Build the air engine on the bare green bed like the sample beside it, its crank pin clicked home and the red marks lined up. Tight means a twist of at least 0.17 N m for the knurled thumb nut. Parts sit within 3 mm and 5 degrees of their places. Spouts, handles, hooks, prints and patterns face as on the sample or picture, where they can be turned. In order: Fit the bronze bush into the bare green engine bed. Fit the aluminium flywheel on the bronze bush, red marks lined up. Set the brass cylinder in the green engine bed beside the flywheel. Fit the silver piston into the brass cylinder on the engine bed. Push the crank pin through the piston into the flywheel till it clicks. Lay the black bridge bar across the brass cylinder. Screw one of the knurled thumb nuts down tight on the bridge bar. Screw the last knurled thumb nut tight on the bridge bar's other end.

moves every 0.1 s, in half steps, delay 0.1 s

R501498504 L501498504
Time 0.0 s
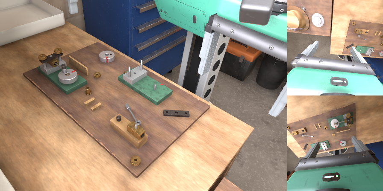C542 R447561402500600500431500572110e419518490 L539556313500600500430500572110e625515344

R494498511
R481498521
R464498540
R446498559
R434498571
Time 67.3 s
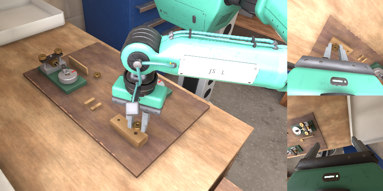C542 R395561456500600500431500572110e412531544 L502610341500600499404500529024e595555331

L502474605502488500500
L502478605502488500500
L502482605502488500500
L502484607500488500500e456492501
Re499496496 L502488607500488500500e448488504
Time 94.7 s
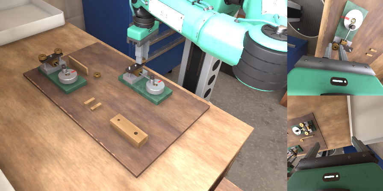C542 R395561456500600500431500572110e412530545 L503609410500600500438500421024e559553337

L502498500500472500500
L504498499500432500500
L504498499500406500500
L502498500500394500500e502498498
L502498500500390500500
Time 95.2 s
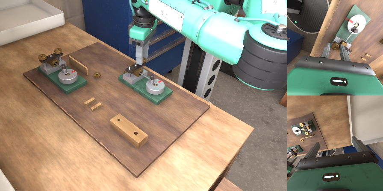C542 R395561456500600500431500572110e412530545 L503608410500600500472500404034e559554337

L502498500500392500500
L502500500500392500500
L502500500500390502500e504502497
L502498500500390502500
L504498499502390500500
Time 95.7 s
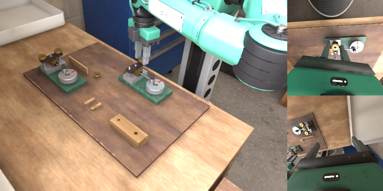C542 R395561456500600500431500572110e412531545 L503608410499600500572500431034e560553337

L504498499502390500500e500500500
L502500500500390500500
L502498502500392500500
L502498502502392500500
L502498500502392500500e500498500
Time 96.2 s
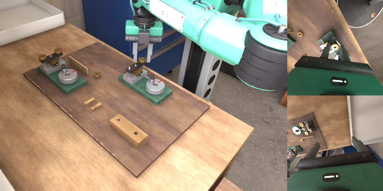C542 R395561456500600500431500572110e412530545 L503608410499600499599501513034e560554337

L502500500500390500500
L502498500500390500500
L504500501502392500500
L502498500502392500500e502500498
L502498500502406500500
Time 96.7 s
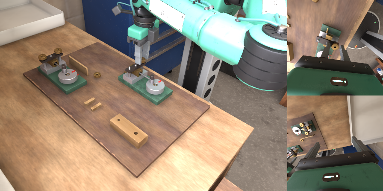C542 R395561456500600500431500572110e412530545 L503608410499600499544501590034e560554337

L502498500500424500500
L504500501500456500500
L502500502500484500500
L502498500
L502498500500500500466
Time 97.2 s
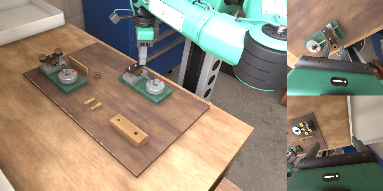C542 R395561456500600500431500572110e412530545 L503608410499600499490501599034e559554337

hold
hold
hold
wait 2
L502498500500530500500
L502498500500564500500
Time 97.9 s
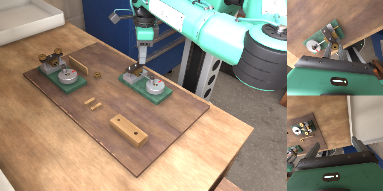C542 R395561456500600500431500572110e412530545 L503608410499600499491501600024e559554337

L502498500500592500500e502498498
L502498500500604500500
L502498500500610500500
L502498502498614502500e500500500
L502498502498614502500
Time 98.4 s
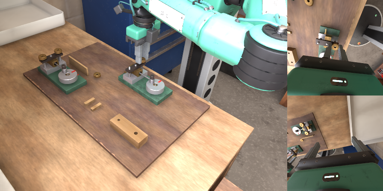C542 R395561456500600500431500572110e412530545 L503608410499600500578501562024e560554337

L502498502498614502500
L502498502498614502500
L502498502498614502500e502498498
L502498502500614502500
L502498502500614502500
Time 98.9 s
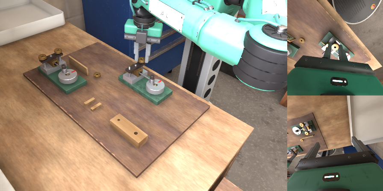C542 R395561456500600500431500572110e412530545 L503608410500600500594500465024e560553337

L502498502500614502500e502500498
L502498502500614502500
L502498502500614502500
L502498502500610502500
L504498501500598502500e502498500
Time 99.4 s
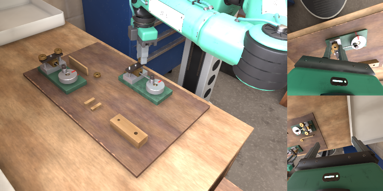C542 R395561456500600500431500572110e412530545 L503608410500600500519500402024e559554337

L504498501500582502500
L504498501500560500500
L504498501500542500500
L502498500500522500500
hold
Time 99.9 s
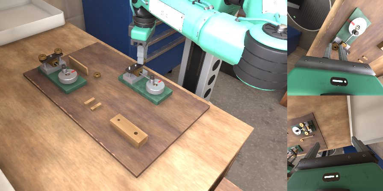C542 R395561456500600500431500572110e412530545 L503608410500600500470499405023e560553337

hold
hold
L502498502500484500510
L502498502500466500500
L502498502500436500500
L502498500500408500500e502498498
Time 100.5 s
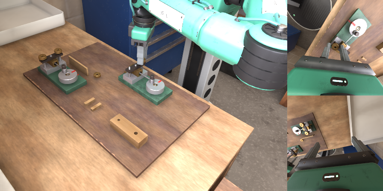C542 R395561456500600500431500572110e412530545 L503608410500600499485499401033e559554337

L502498500502394502500
L502498500502392502500
L504500499500392500500
L502500500500392498500e498498498
L502498500500394500500
